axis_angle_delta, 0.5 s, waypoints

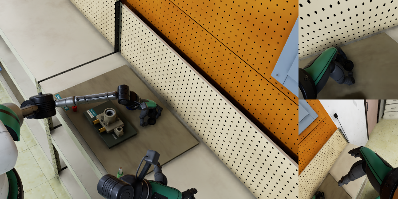R 550 -150 433, 44 70 -56, 70 -66 -28, 96, tips 15 -12 123, 21 106 124, 4 106 125, -13 107 122, -28 104 102. L 638 364 11, 17 -30 -94, -86 -50 0, 30, tips 16 -16 107, 16 -78 107, 6 -44 74, -10 -40 66, -21 -39 60. Base. Camera 321 -584 1261, 20 64 -74, 98 -20 8

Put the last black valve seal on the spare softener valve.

right position: 0.0 0.0 0.0
left position: 0.0 0.0 -0.2; rotation: 0.48 -0.82 0.29 0.1; thumb: 0.0 0.0 0.0; index: 0.0 0.0 0.0; middle: 0.0 0.0 0.0; ring: 0.0 0.0 -0.1; little: 0.1 0.0 0.0
base: 0.0 0.0 0.0
